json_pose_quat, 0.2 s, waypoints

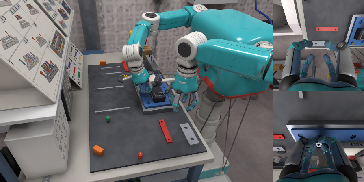R 429 55 79, -28 -1 -96, -68 -71 20, 9, tips 0 -9 121, 9 0 121, 0 14 122, -13 0 122. L 370 309 199, 0 -1 -100, 69 -72 1, 44, tips 0 29 123, 28 0 123, 0 -28 123, -28 0 123. Base. Camera 625 780 636, -17 -79 -60, -98 21 1
{"right": {"position": [0.429, 0.055, 0.079], "rotation": [0.059, 0.915, -0.378, -0.127], "gripper": 0.009, "thumb": [0.000, -0.009, 0.121], "index": [0.009, 0.000, 0.121], "middle": [0.000, 0.014, 0.122], "ring": [-0.013, 0.000, 0.122]}, "left": {"position": [0.370, 0.309, 0.199], "rotation": [0.003, 0.928, 0.372, 0.000], "gripper": 0.044, "thumb": [0.000, 0.029, 0.123], "index": [0.028, 0.000, 0.123], "middle": [0.000, -0.028, 0.123], "ring": [-0.028, 0.000, 0.123]}, "base": [0.000, 0.000, 0.000]}

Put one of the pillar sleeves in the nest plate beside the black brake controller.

{"right": {"position": [0.430, 0.055, 0.079], "rotation": [0.051, 0.918, -0.380, -0.104], "gripper": 0.000, "thumb": [-0.001, -0.006, 0.120], "index": [0.004, 0.005, 0.119], "middle": [-0.004, -0.005, 0.111], "ring": [0.005, 0.005, 0.111]}, "left": {"thumb": [0.000, 0.029, 0.124], "index": [0.029, 0.000, 0.123]}}
